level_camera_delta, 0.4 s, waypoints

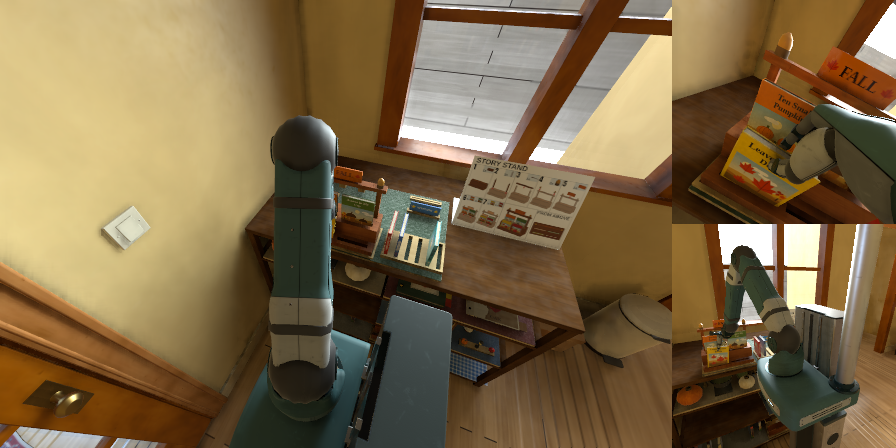R -59 681 688, -24 94 25, 36 -15 92, 2, tips 16 34 124, 16 58 125, 7 45 62. Base. Head -70 47. Camera 843, 0 73 68, 100 0 0

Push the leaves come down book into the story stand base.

R489509506500500502498t501513496i502487495m500500500 B500500500
